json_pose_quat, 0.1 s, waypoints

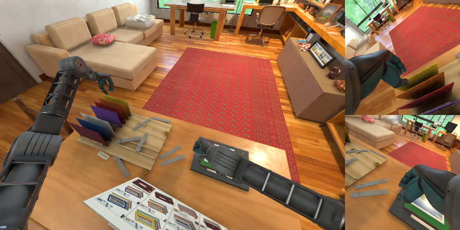R 525 23 92, -8 28 -96, 98 19 -3, 22, tips 15 28 125, 24 65 126, 6 65 126, -10 41 66. L 666 598 192, -4 -1 -100, -100 -2 4, 20, tips 15 -29 124, 24 -64 126, 6 -64 125, -10 -41 66. Base. Camera 233 28 668, 62 24 -75, 36 -93 0
{"right": {"position": [0.525, 0.023, 0.092], "rotation": [0.122, -0.633, -0.760, -0.083], "gripper": 0.022, "thumb": [0.015, 0.028, 0.125], "index": [0.024, 0.065, 0.126], "middle": [0.006, 0.065, 0.126], "ring": [-0.010, 0.041, 0.066]}, "left": {"position": [0.666, 0.598, 0.192], "rotation": [0.017, 0.714, -0.700, -0.012], "gripper": 0.020, "thumb": [0.015, -0.029, 0.124], "index": [0.024, -0.064, 0.126], "middle": [0.006, -0.064, 0.125], "ring": [-0.010, -0.041, 0.066]}, "base": [0.000, 0.000, 0.000]}

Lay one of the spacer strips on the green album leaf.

{"right": {"position": [0.526, 0.033, 0.087], "rotation": [0.102, -0.601, -0.789, -0.071], "index": [0.024, 0.066, 0.126]}, "left": {"position": [0.666, 0.599, 0.192], "rotation": [0.016, 0.713, -0.701, -0.011], "index": [0.024, -0.065, 0.126], "ring": [-0.010, -0.040, 0.066]}, "base": [-0.001, 0.000, 0.000]}
